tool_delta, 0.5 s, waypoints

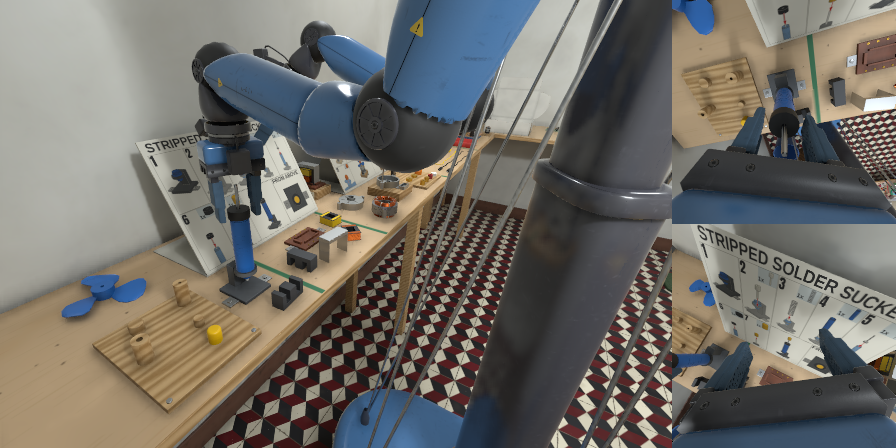R -164 144 776, -57 82 6, -4 -11 99, 94. L -168 237 527, 0 100 0, 83 0 56, 52. Base. Camera 413, 1 44 90, 100 -2 0

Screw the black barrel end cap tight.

R500500500 L500500499500500500477 B500500500
